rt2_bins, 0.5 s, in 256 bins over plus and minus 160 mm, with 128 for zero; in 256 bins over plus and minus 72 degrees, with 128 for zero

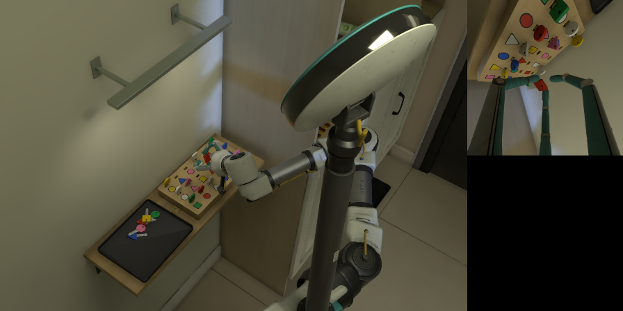R 670 -174 139, 76 -10 -64, 61 44 66, 28, tips 0 -21 200, 16 9 199, -18 12 199. Base. Camera -318 538 1514, 51 -43 -74, -62 -78 3

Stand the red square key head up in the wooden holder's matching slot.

0 190 87 114 211 143 92 219 128 128 128 128 128 128 128 128 128 128 128 128
